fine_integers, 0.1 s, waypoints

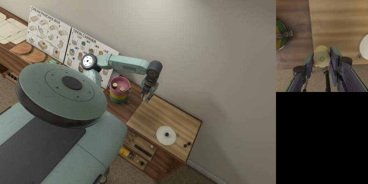R 563 -108 204, 0 0 -100, -6 -100 0, 29. Base. Camera -34 -275 1037, 57 21 -79, 52 -84 15
56293,-10797,20397,31367,-897,32,2949,0,0,0

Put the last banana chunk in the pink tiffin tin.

59165,-941,21548,31412,-798,-36,2765,50,0,-8
